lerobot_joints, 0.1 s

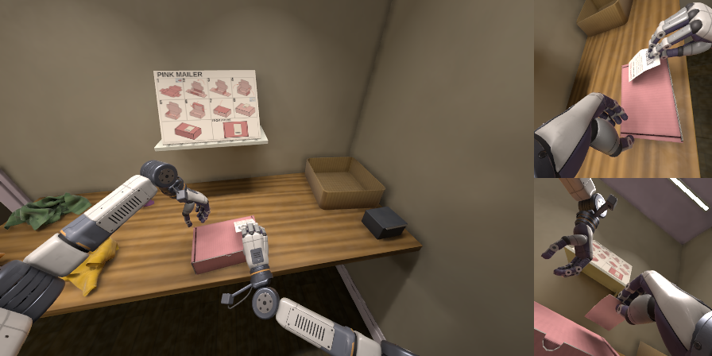R joints 15 18 -55 100 86 52 -76, 564 -15 970, 97 10 -24, 24 3 97, 0, tips 15 42 124, 21 53 125, 3 53 125, -12 50 121, -27 49 109. L joints 67 32 -58 80 72 -83 -14, 620 156 983, -15 21 -97, -57 78 25, 30, tips 15 -24 124, 21 -69 125, 4 -69 125, -12 -70 122, -28 -72 109. Torso joints 729. Base. Camera 137 -16 1460, 82 -14 -55, -17 -98 0
{"right_j1.pos": 14.9, "right_j2.pos": 17.7, "right_j3.pos": -55.4, "right_j4.pos": 99.8, "right_j5.pos": 85.7, "right_j6.pos": 51.9, "right_j7.pos": -76.1, "right_grip.pos": 0, "right_thumb_x.pos": 15.0, "right_thumb_y.pos": 42.5, "right_thumb_z.pos": 123.7, "right_index_x.pos": 21.5, "right_index_y.pos": 53.0, "right_index_z.pos": 125.1, "right_middle_x.pos": 3.5, "right_middle_y.pos": 53.2, "right_middle_z.pos": 125.0, "right_ring_x.pos": -11.5, "right_ring_y.pos": 49.7, "right_ring_z.pos": 120.6, "right_little_x.pos": -26.9, "right_little_y.pos": 49.1, "right_little_z.pos": 109.5, "left_j1.pos": 67.2, "left_j2.pos": 31.7, "left_j3.pos": -57.6, "left_j4.pos": 79.5, "left_j5.pos": 72.3, "left_j6.pos": -83.3, "left_j7.pos": -14.3, "left_grip.pos": 31, "left_thumb_x.pos": 15.3, "left_thumb_y.pos": -24.2, "left_thumb_z.pos": 124.3, "left_index_x.pos": 20.7, "left_index_y.pos": -68.9, "left_index_z.pos": 125.2, "left_middle_x.pos": 3.6, "left_middle_y.pos": -69.1, "left_middle_z.pos": 124.8, "left_ring_x.pos": -12.3, "left_ring_y.pos": -69.8, "left_ring_z.pos": 121.8, "left_little_x.pos": -27.8, "left_little_y.pos": -71.8, "left_little_z.pos": 109.0, "t1.pos": 729.0, "forward.pos": 0.0, "left.pos": 0.0, "turn_left.pos": 0.0}

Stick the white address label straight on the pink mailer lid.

{"right_j1.pos": 17.5, "right_j2.pos": 11.5, "right_j3.pos": -59.2, "right_j4.pos": 92.6, "right_j5.pos": 83.8, "right_j6.pos": 54.5, "right_j7.pos": -75.3, "right_grip.pos": 0, "right_thumb_x.pos": 15.9, "right_thumb_y.pos": 56.8, "right_thumb_z.pos": 118.0, "right_index_x.pos": 20.1, "right_index_y.pos": 44.2, "right_index_z.pos": 121.4, "right_middle_x.pos": 3.9, "right_middle_y.pos": 48.6, "right_middle_z.pos": 122.9, "right_ring_x.pos": -11.5, "right_ring_y.pos": 49.8, "right_ring_z.pos": 120.6, "right_little_x.pos": -26.8, "right_little_y.pos": 49.1, "right_little_z.pos": 109.5, "left_j1.pos": 67.3, "left_j2.pos": 31.6, "left_j3.pos": -57.6, "left_j4.pos": 79.5, "left_j5.pos": 72.3, "left_j6.pos": -83.4, "left_j7.pos": -14.3, "left_grip.pos": 31, "left_thumb_x.pos": 14.9, "left_thumb_y.pos": -23.8, "left_thumb_z.pos": 123.8, "left_index_x.pos": 20.6, "left_index_y.pos": -69.1, "left_index_z.pos": 125.2, "left_middle_x.pos": 3.7, "left_middle_y.pos": -69.2, "left_middle_z.pos": 124.8, "left_ring_x.pos": -12.4, "left_ring_y.pos": -69.8, "left_ring_z.pos": 121.8, "left_little_x.pos": -27.8, "left_little_y.pos": -72.3, "left_little_z.pos": 109.5, "t1.pos": 728.7, "forward.pos": 0.0, "left.pos": -0.1, "turn_left.pos": 0.0}
